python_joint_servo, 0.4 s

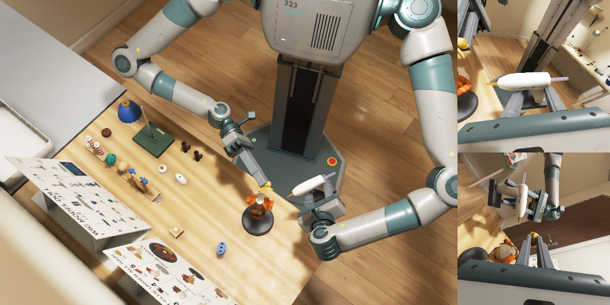R joints 27 48 -85 126 -61 -31 -145, 454 -19 240, 65 76 -11, 42 -23 87, 15. L joints 61 32 -90 85 -59 97 -75, 390 136 197, -84 -21 -50, -49 67 56, 48. Torso joints 869. Base. Camera 978 92 1423, -44 -18 -88, -32 95 -3
right.servo_j([0.478, 0.837, -1.487, 2.198, -1.064, -0.547, -2.537])
right.gripper.move(0.015)
left.servo_j([1.066, 0.557, -1.573, 1.481, -1.023, 1.701, -1.308])
left.gripper.move(0.048)
torso.move(0.869)
base.move(0.000, 0.000, 0.000)

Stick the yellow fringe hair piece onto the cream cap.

right.servo_j([0.452, 0.715, -1.687, 2.222, -0.902, -1.034, -3.017])
right.gripper.move(0.011)
left.servo_j([1.065, 0.555, -1.573, 1.477, -1.022, 1.703, -1.310])
